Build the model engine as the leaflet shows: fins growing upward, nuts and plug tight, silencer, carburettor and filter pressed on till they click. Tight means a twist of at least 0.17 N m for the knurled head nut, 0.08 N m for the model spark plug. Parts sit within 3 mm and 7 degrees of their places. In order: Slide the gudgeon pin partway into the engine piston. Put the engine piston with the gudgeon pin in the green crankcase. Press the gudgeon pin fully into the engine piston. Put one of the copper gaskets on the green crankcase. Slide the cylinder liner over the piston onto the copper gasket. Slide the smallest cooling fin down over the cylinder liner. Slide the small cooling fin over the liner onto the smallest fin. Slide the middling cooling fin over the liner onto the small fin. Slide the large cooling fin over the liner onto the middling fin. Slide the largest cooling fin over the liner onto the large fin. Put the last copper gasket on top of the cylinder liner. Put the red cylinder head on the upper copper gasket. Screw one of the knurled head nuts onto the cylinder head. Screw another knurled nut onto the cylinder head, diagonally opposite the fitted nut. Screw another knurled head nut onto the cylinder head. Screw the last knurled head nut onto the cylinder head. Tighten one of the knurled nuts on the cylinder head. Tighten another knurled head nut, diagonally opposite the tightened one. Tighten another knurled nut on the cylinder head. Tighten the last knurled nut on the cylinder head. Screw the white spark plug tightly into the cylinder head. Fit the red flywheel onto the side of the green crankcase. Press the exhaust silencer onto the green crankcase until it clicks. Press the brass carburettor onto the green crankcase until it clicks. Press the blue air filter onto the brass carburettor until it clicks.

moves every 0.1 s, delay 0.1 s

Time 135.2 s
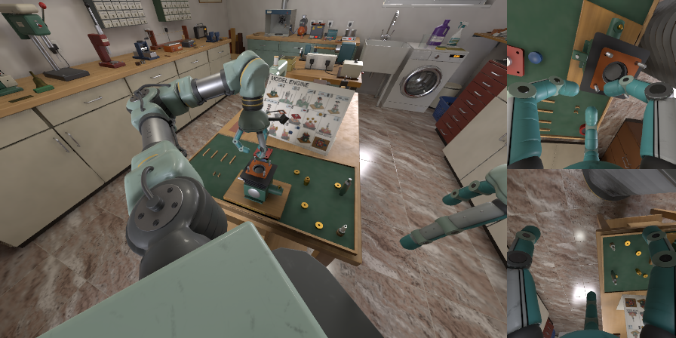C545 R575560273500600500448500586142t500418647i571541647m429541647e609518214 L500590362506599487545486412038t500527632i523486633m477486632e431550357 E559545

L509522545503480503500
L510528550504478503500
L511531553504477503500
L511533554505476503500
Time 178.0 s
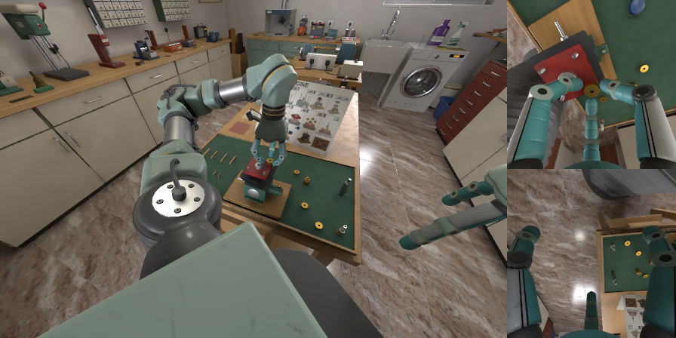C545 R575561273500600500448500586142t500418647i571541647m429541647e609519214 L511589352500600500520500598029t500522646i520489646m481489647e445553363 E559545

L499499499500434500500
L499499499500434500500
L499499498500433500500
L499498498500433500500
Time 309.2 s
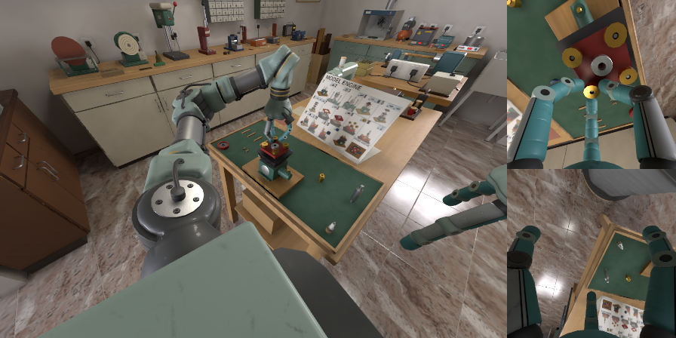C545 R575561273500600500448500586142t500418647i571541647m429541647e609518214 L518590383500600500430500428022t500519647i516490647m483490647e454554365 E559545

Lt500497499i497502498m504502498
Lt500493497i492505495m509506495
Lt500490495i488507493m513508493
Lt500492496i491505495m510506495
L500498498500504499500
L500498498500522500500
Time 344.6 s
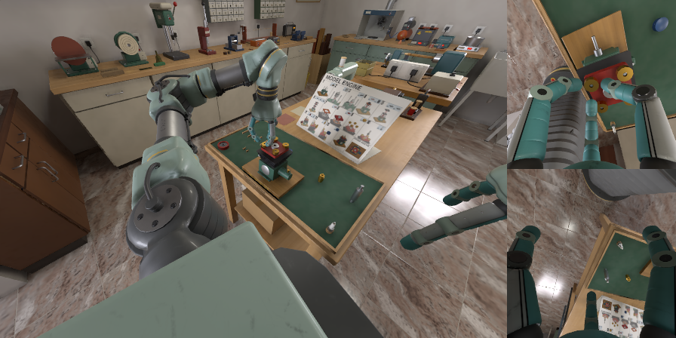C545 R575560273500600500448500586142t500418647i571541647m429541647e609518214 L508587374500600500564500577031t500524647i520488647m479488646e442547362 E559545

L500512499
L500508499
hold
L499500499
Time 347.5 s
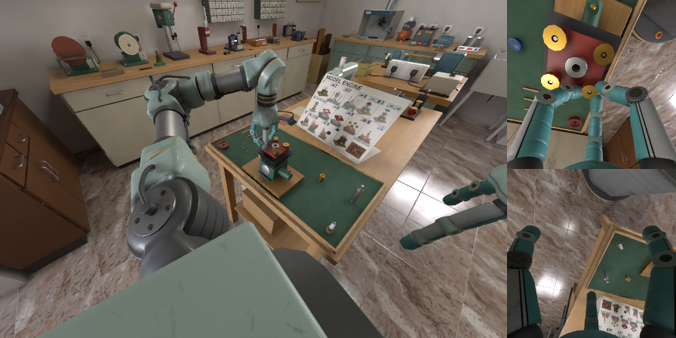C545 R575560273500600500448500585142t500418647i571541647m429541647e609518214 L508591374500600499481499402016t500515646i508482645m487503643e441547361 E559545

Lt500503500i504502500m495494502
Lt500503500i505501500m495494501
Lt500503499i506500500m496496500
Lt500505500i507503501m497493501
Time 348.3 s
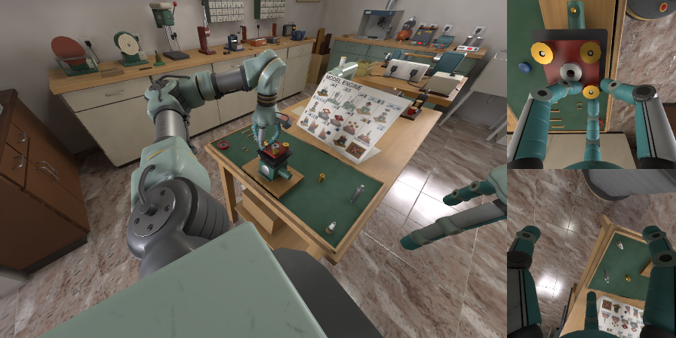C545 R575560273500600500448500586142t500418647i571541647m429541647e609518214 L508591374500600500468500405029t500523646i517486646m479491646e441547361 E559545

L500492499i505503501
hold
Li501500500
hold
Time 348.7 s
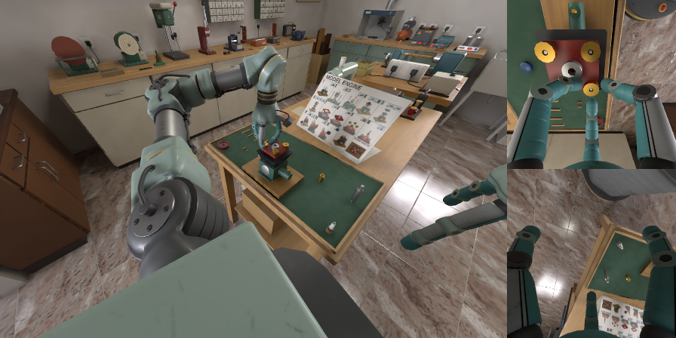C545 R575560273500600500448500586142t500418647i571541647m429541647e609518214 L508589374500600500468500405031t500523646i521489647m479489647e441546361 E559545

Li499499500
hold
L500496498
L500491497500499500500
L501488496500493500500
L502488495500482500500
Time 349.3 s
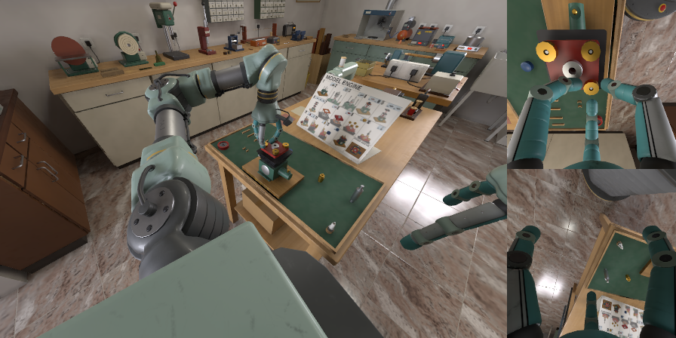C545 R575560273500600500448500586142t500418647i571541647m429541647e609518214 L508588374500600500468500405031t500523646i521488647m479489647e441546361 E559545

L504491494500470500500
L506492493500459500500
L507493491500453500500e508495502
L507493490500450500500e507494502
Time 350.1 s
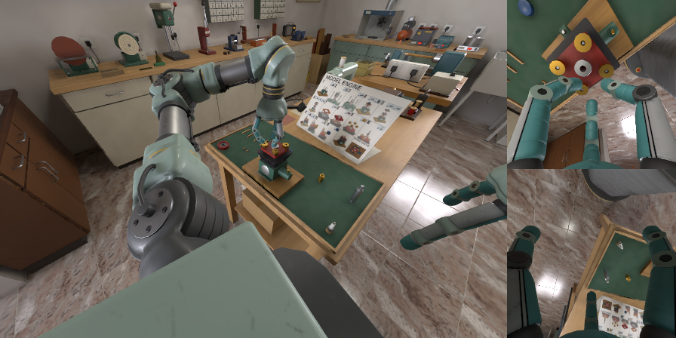C545 R575560273500600500448500586142t500418647i571541647m429541647e609518214 L513584369500600500564500423031t500523646i521488647m479489647e445544362 E559545

L507500491500449500500
L507501490500449500500
L507503490500449500500
L507503490500449500500
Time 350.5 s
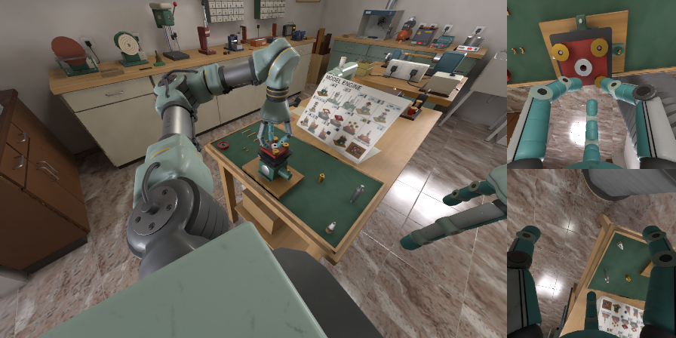C545 R575561273500600500448500586142t500418647i571541647m429541647e609518214 L515585367500600500594500465031t500523646i521488647m479489647e447544363 E559545

L507503491500453500500
L505502492500461500500
L503501494500473500500
L501499496500485500500
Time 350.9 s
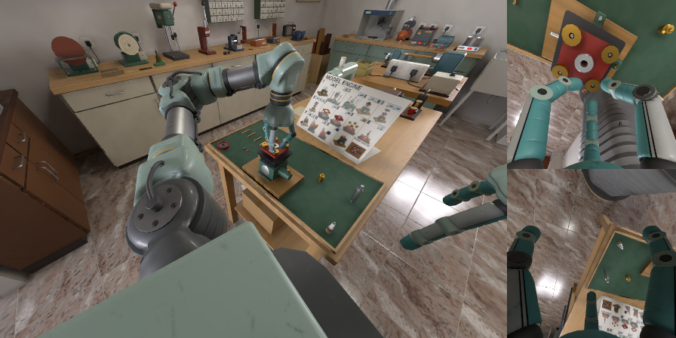C545 R575561273500600500448500586142t500418647i571541647m429541647e609518214 L517586364500600500599500516031t500523646i521488647m479489647e449545364 E559545

L500499498
hold
hold
L500503499
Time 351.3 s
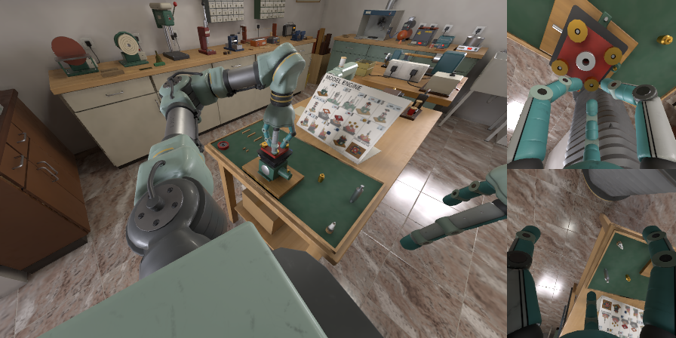C545 R575560273500600500448500586142t500418647i571541647m429541647e609518214 L517586364500600500597500525031t500523646i521488647m479489647e449545364 E559545

L501508499
L501512499
L500512500
hold
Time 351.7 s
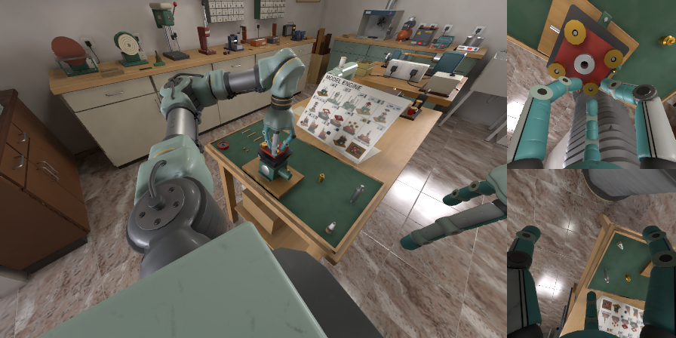C545 R575561273500600500448500586142t500418647i571541647m429541647e609518214 L518590364500600500597500524031t500523646i521488647m479489647e449546364 E559545

L499503499
hold
L500499498t500496500i496502500m504501500
Li495502500m505502500
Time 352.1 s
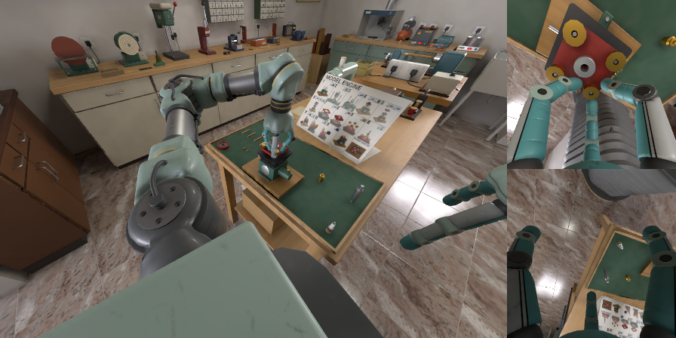C545 R575560273500600500448500586142t500418647i571541647m429541647e609518214 L517591364500600500597500524029t500523646i520489647m480489647e449547364 E559545

Lt500496500i495503500
Lt500496500i495503500m505503500
Lt500496501i499500500m501500500
Lt500496500i500500499
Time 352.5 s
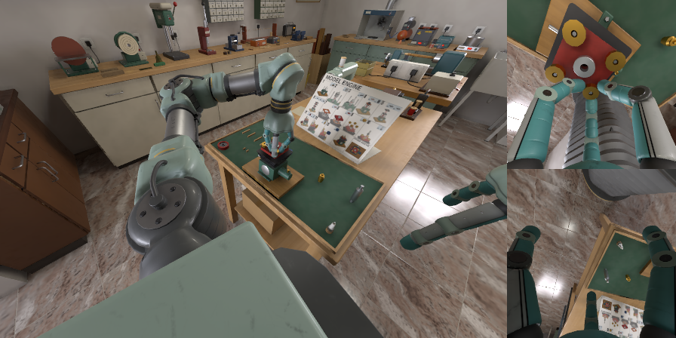C545 R575560273500600500448500586142t500418647i571541647m429541647e609518214 L518591364500600500597500524021t500518647i516491648m483490647e449547364 E559545

Lt500497498i493504497m507504497
Lt500490494i483510491m516510491
Lt500484491i476514485m524514485
Lt500484491i476513485m524513485
L500498499501503500500
L500498498501522500500
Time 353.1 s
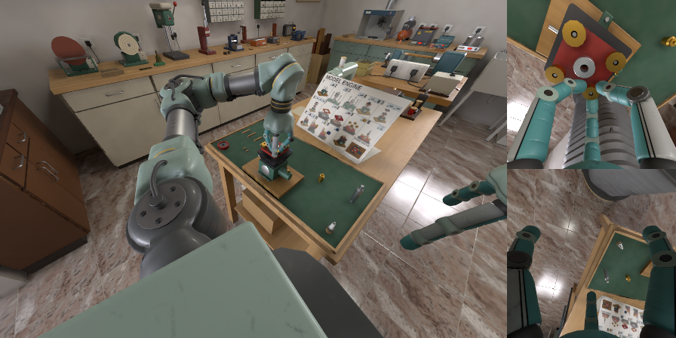C545 R575560273500600500448500586142t500418647i571541647m429541647e609518214 L518591364500600500597500524017t500516646i515492646m484492646e449547364 E559545

L500498498501543500500m525512485
L499498498500560500500m525511485
L499498498500566500500
L499498499500568500500i480517485m527506485
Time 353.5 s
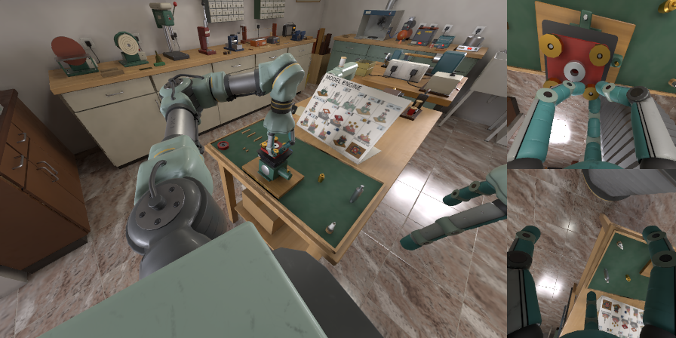C545 R575560273500600500448500586142t500418647i571541647m429541647e609518214 L518591364500600500597500477017t500515645i512488646m483496646e449546364 E559545

L499498498500568500500i483520486m528504485
L499497499500568500500i485524486m527499487e499493499
L499497500500568500500t500484492i487526487m527497488
L500498500500569500500i488528487m527495488
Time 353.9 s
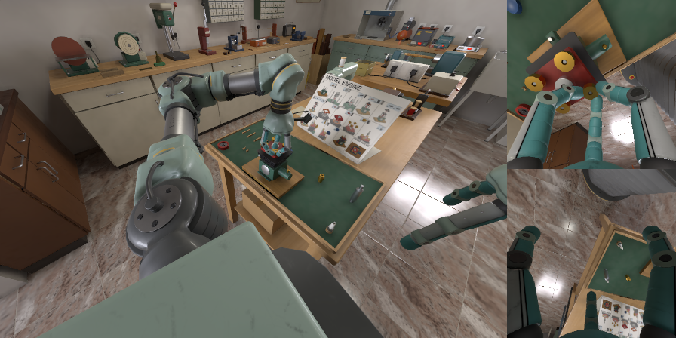C545 R575560273500600500448500586142t500418647i571541647m429541647e609518214 L517591364500600500553500415016t500515645i508484645m484500645e449545364 E559545

L500498500500569500500i489529486m527494488
L500498500500569500500
L501497500500565500500t499487494i488522489m521498491
L502497499500547499500t500496498i496508497m505499498
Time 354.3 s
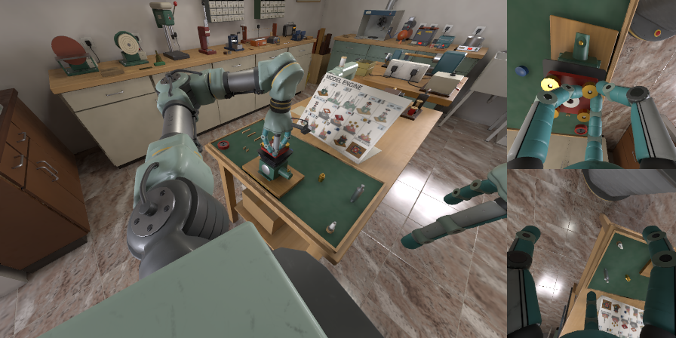C545 R575560273500600500448500586142t500418647i571541647m429541647e609518214 L517591364500600500478500402015t500516646i509484646m487499644e448544363 E559545

L503497498500526500500t500500499i502501501m496501501
Lt500501500i505501501m496499501
Lt500502500i506500501m496497501
Lt500503499i506499500m497496500
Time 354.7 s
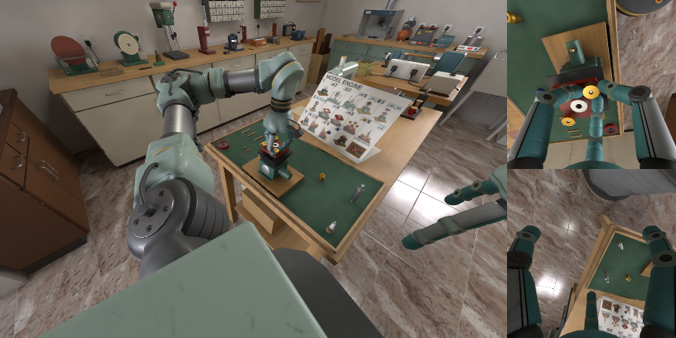C545 R575560273500600500448500586142t500418647i571541647m429541647e609518214 L517590364500600500448500414022t500519647i511483646m481500645e448543363 E559545

L500499499t500505499i508501500m496493500
Lt500504500i507503500m496492500
L499498498t500502501i505504500m499492501
L499495498t500500501m501495501
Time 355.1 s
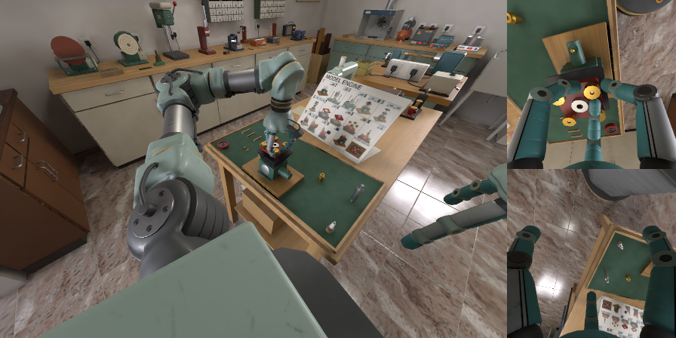C545 R575560273500600500448500586142t500418647i571541647m429541647e609518214 L517591364500600500448500414031t500524646i518485646m478493645e448543363 E559545

L499492498i501502500m502497501
L500492499
hold
hold
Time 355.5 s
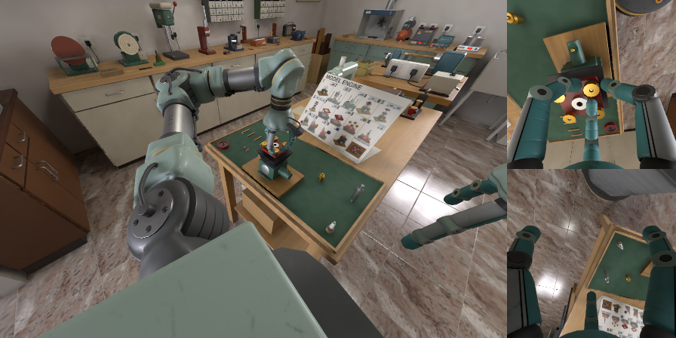C545 R575560273500600500448500586142t500418647i571541647m429541647e609518214 L517589364500600500448500414031t500523647i520488646m480488647e448543363 E559545

hold
L499494499
L499489500500498500500
L500488502500489499500
L500490504500478500500
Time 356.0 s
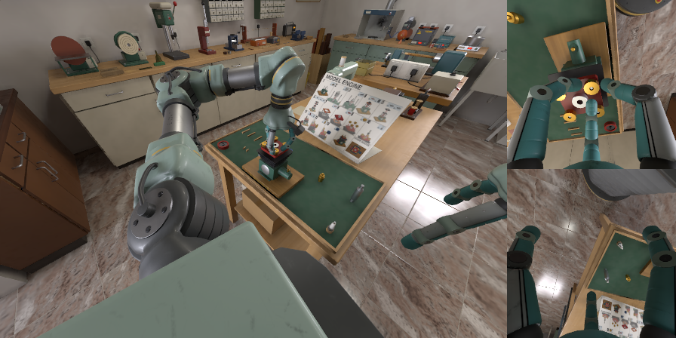C545 R575560273500600500448500586142t500418647i571541647m429541647e609518214 L517587365500600500449500414030t500523647i520488646m480488647e448542363 E559545

L500492506500466500500
L500492509500458500500
L501492510500453500500
L501493511500451500500
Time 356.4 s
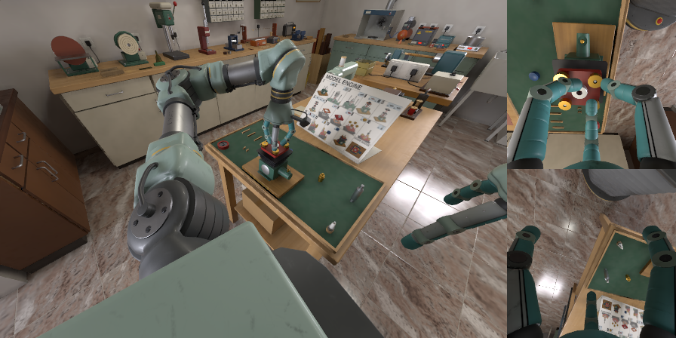C545 R575560273500600500448500586142t500418647i571541647m429541647e609518214 L517585367500600500479500402030t500523647i520488646m480488647e449542363 E559545

L501493511500451500500
L500495511501451500500
L500496511501451500500
L500497510500450500500
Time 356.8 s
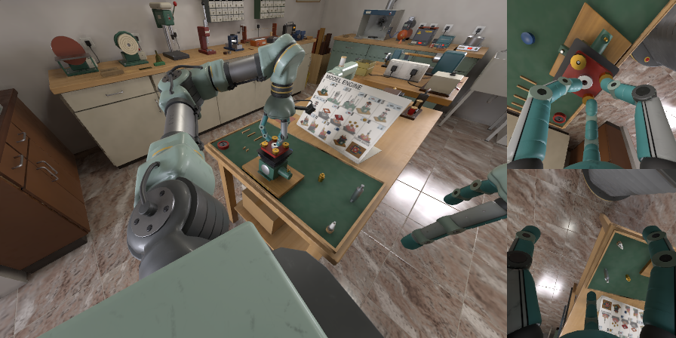C545 R575560273500600500448500586142t500418647i571541647m429541647e609518214 L518583372500600500542500409030t500523647i520488646m480488647e450542364 E559545

L500497511500450500500
L500498511500450500500
L500500511500451500500
L500501511500451500500
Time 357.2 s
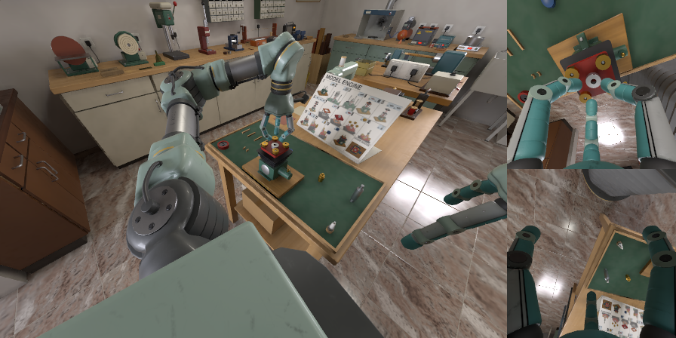C545 R575560273500600500448500586142t500418647i571541647m429541647e609518214 L518583376500600500585500447030t500523647i520488646m480488647e451543364 E559545

L500502511500451500500
L500503511501451500500e503502501
L501504511501451500500e503502501
L501504510501453500500e504500501
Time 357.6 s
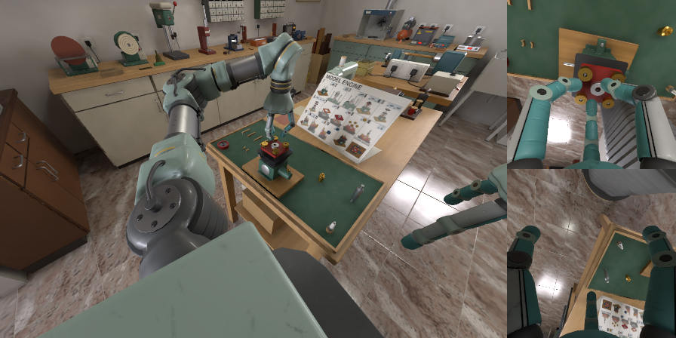C545 R575560273500600500448500586142t500418647i571541647m429541647e609518214 L518584379500600499600500494030t500523647i520488646m480488647e452544364 E559545

L501503508500459500500e504501501
L500502506500469500500e504502501
L500501504500481500500e503504501
hold
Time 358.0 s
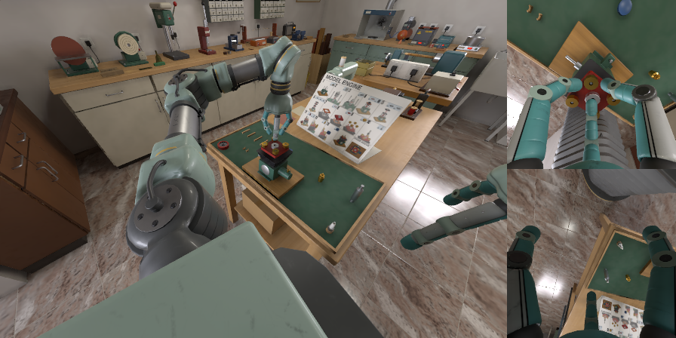C545 R575560273500600500448500586142t500418647i571541647m429541647e609518214 L518586383500600500591500542030t500523647i520488646m480488647e453544364 E559545

hold
hold
hold
L500502498
L500507498
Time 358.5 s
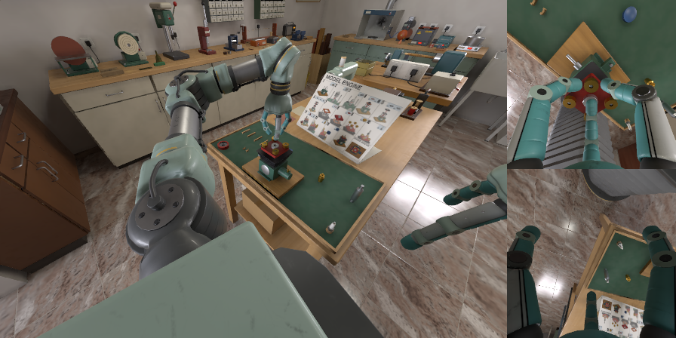C545 R575560273500600500448500586142t500418647i571541647m429541647e609518214 L518586384500600500587500549030t500523647i520488646m480488647e453545365 E559545

L500511498
L499511498
L499507498
hold
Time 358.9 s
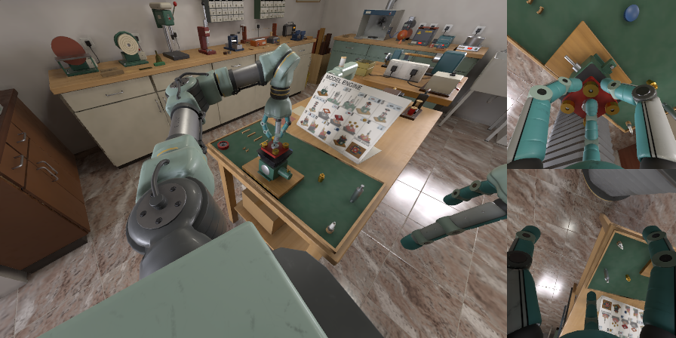C545 R575560273500600500448500586142t500418647i571541647m429541647e609518214 L519590383500600500587500549029t500523647i520488646m481490646e452547365 E559545

hold
Lt500496500i497502500m501500501
Lt500495500m502501501
Lt500495500i496503500m502501501
Lt500495500i496503500m498499501
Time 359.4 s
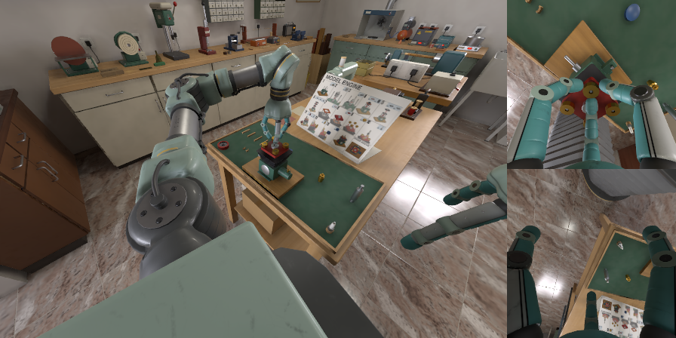C545 R575560273500600500448500586142t500418647i571541647m429541647e609518214 L518590383500600500587500549023t500519647i518489646m484491646e452547365 E559545

Lt500499500i496503500
Lt500496498i495503498m505503498
Lt500489494i487507492m514508493
Lt500482491i480512487m522512488
L500499499500503500500t500485492i482510489m519510489
L500499499500521500500t500485492i483511489
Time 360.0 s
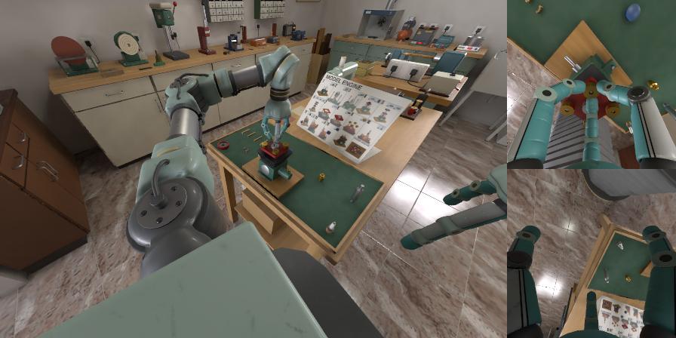C545 R575560273500600500448500586142t500418647i571541647m429541647e609518214 L518591383500600500588500548018t500517646i515490646m485492645e452547365 E559545

L500498499501542500500
L500498499501559500500t500488494i486511491m516507491
L499498498501566500500t500489495i487511492m517505492
L499498498500568500500t500488494i488514491m519504491
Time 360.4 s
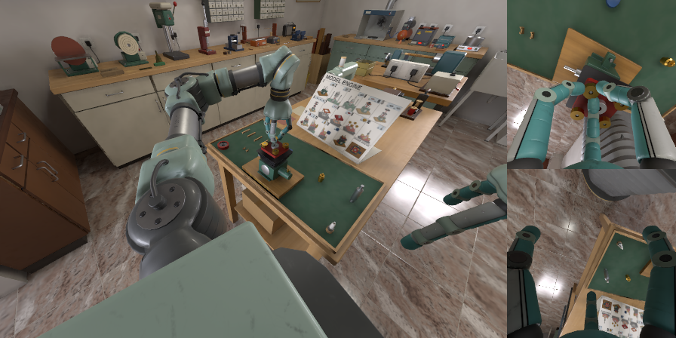C545 R575560273500600500448500586142t500418647i571541647m429541647e609518214 L519591383500600500600500504018t500516646i513488645m484495645e452546365 E559545

L499498498500568500500t500486493i488517490m522503489
L499498499500568500500t500484492i487521488m523500489
L500498500500568500500i487524487m523497489
L500498501501568500500i490528487m521494491
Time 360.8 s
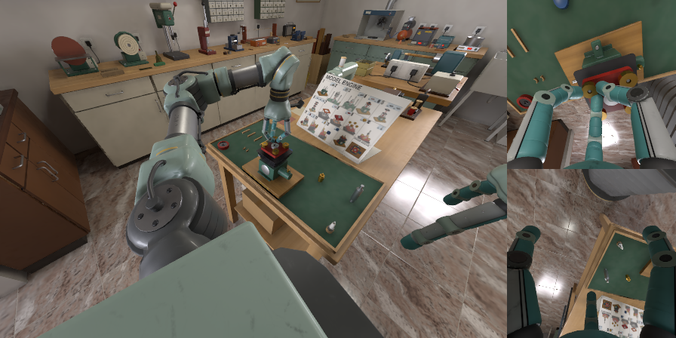C545 R575560273500600500448500586142t500418647i571541647m429541647e609518214 L518591383500600500574500433015t500515645i509483644m488502642e452545365 E559545

L501498502501568499500t499484491i492531487m519490493
L502497502501568499500t499483491i494533487m518488495
L504497501501565499500t499487493i494525491m512492497
L504497500501547500500t500496498i497507498m503498500
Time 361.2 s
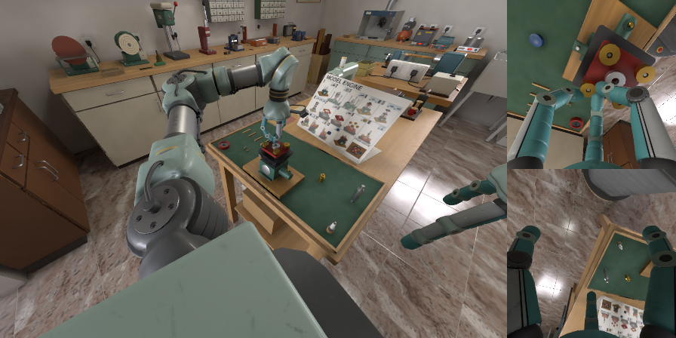C545 R576560273500600500448500586142t500418647i571541647m429541647e610518214 L518591383500600500497500400011t500514645i504483643m493506640e452544364 E559545

Lt500502500i502499500m497498501
Lt500503500i506499501m496496501
Lt500503500i509498502m496495501
Lt500504500i508499502m497495501
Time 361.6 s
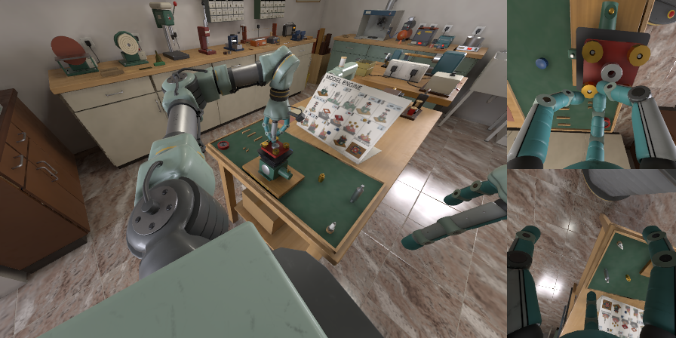C545 R575560273500600500448500586142t500418647i571541647m429541647e609518214 L518591383500600500474500403019t500517645i505480643m487506640e452543364 E559545

L500499499500500500500i506500501m498495501
Lt500504501i503500501m499495502
L499498499t500504501i501500500m499494502
L500495498t500504501m500494502
